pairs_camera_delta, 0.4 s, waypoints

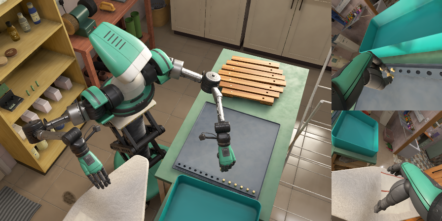R -286 276 1323, 6 63 77, 66 55 -50, 96, tips 15 -12 123, 21 106 124, 4 106 125, -12 107 122, -28 104 102. L 279 285 1510, 6 64 77, -15 -75 64, 1, tips 15 -35 124, 16 -59 126, 7 -44 71, -10 -40 63, -21 -40 57. Base. Camera 1449, -6 -63 -77

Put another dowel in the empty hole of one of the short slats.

R: position x=+0 y=-1 z=+0 thumb thumb_x=+0 thumb_y=+0 thumb_z=+0 index index_x=+0 index_y=+0 index_z=+0 middle middle_x=+0 middle_y=+0 middle_z=+0 ring ring_x=+0 ring_y=+0 ring_z=+0 little little_x=+0 little_y=+0 little_z=+0 | L: position x=+78 y=-99 z=+71 rotation rx=-1.3 ry=-4.9 rz=-6.1 grip=-1 thumb thumb_x=+0 thumb_y=-2 thumb_z=+0 index index_x=+0 index_y=+3 index_z=-1 middle middle_x=+0 middle_y=+0 middle_z=+1 ring ring_x=+0 ring_y=+0 ring_z=+0 little little_x=+0 little_y=+0 little_z=+0 | base forward=+0 left=+0 turn_left=+0.0
